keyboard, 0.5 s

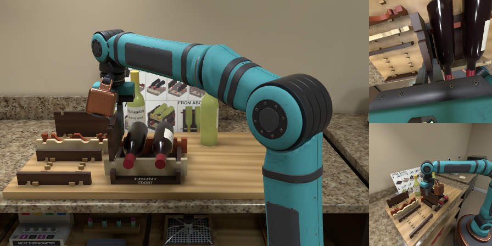R -196 397 1032, 0 100 0, 100 0 0, 12. Camera 1450, 0 36 93, 100 0 0

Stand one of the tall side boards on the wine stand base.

> f13 s2 x11
